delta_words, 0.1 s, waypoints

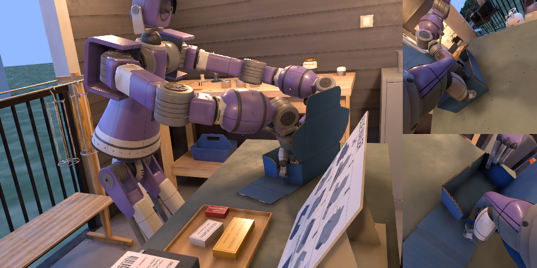R 209 454 976, -18 97 -19, 63 26 73, 0, tips 19 33 108, 20 49 105, 6 45 62, -10 43 56. L 326 424 1160, -4 96 -27, 73 21 65, 3, tips 16 -35 123, 16 -58 125, 7 -46 62, -10 -43 55. Base. Camera 468, -3 28 96, 99 11 0

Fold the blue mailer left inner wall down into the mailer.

R right 2 down 1 near 2 tipaway 0t501508496i501495498m500500500r500500500 L down 16 tipaway 1 close 3t500492498i501508497m500501501r500501501 B501500500
